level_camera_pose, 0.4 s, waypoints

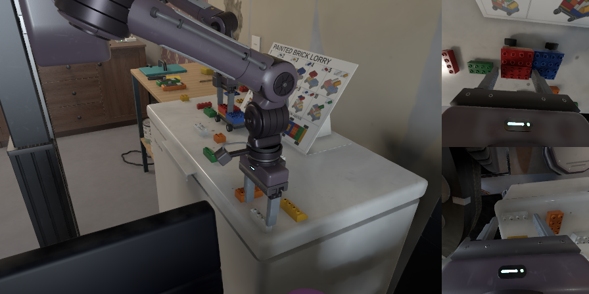R 84 430 545, 0 100 0, -44 0 90, 76. L 17 408 1118, 0 100 0, 44 0 -90, 72. Base. Camera 475, 0 46 89, 100 0 0
R521608386500600500456500590076 L504602529500600500544500410072 B500500500

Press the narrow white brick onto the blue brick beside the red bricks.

L504599529500600500544500410072
